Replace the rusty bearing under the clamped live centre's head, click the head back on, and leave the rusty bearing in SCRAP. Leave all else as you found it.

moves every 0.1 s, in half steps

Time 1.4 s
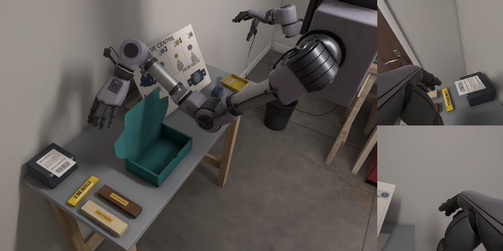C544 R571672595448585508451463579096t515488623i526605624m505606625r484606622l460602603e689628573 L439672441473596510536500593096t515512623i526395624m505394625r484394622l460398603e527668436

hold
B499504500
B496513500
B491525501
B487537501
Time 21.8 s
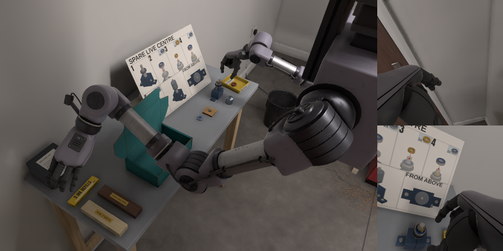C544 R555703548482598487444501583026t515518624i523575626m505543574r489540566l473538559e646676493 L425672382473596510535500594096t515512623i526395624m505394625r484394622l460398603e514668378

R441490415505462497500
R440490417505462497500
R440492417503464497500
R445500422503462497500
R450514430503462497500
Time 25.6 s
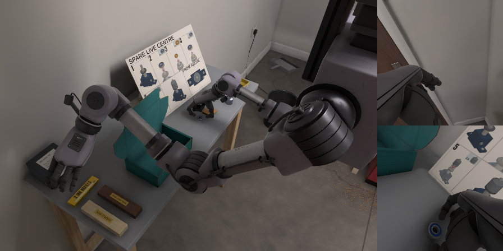C544 R524734506498599486403501522027t516516611i523573610m505543574r489540566l473538559e611689458 L425672382473596510535500594096t515512623i526395624m505394625r484394622l460398603e514668378

R499520498t500501499i500499500m500500501r500500501l500499500
R499516498502498500500t500502496i500501500r500500501
R500514498t499504497l500500501
Rt499504499
hold
Rt499503501i500501501
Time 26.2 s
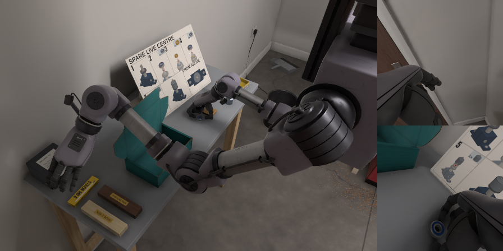C544 R524736506498599487402500521024t516518608i523572609m505543575r489540566l473538560e611689457 L425672382473596510535500594096t515512623i526395624m505394625r484394622l460398603e514668378

Rt500504501i500497501
Rt500505501i500496501
Rt500505501
Ri500495500
Rt500503500i500495500
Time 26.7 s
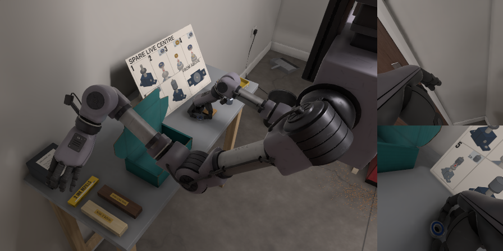C544 R524736506497599487402500521018t516522608i523568609m505543575r489540566l473538560e611689457 L425672382473596510535500594096t515512623i526395624m505394625r484394622l460398603e514668378

Ri500495500
Rt500503500i500495500
Rt500503501i500496501
Rt500500501i500500501
Rt500502500i500498499m500500498r500500498l500500498
Rt500503499m500500497r500500497
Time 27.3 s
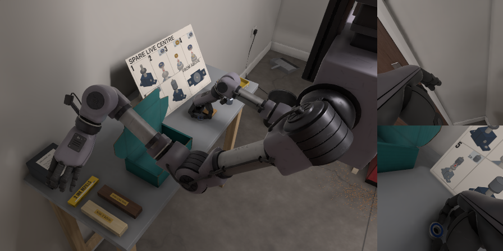C544 R524736506497599487402500521013t516525608i522563609m505543574r489540565l473538559e611689457 L425672382473596510535500594096t515512623i526395624m505394625r484394622l460398603e514668378

Rt500505499i500496498m500500497l500500497
R500502498m500500497r500500497
R500492498i500496499m500500497r500500497l500500498
R500480500t500502500i500497500m500500497l500500498
R502474500500504500500i500499501m500500497r500500497l500500498
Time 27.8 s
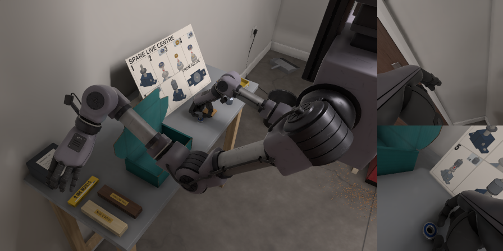C544 R524735506497599487402500521006t516529607i522558608m505543569r489540561l473538556e611689457 L425672382473596510535500594096t515512623i526395624m505394625r484394622l460398603e514668378

R506464510498506500500t500501501i500499501r500501498l500501498
R513454524500508500500t500502501i500500501m500500506r500500506l500500504
R519450538500514500500t500505501i500496501
R515472524500512500500t500505501
Rt499505500i499496500
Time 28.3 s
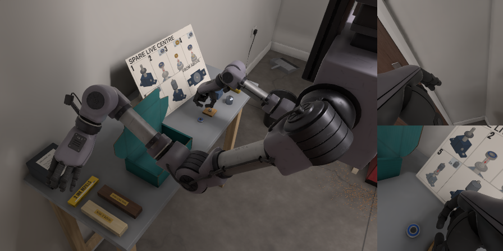C544 R527724512496599487405500530000t516535608i522554610m505543574r489540566l473538559e614689461 L425672382473596510535500594096t515512623i526395624m505394625r484394622l460398603e514668378

Rt499504500i499495500
R500500500t500504500
R499500496t500498500i500506500
R496500483500498500500t500493500i501511500
R491504471500496500500t500490500i501514500
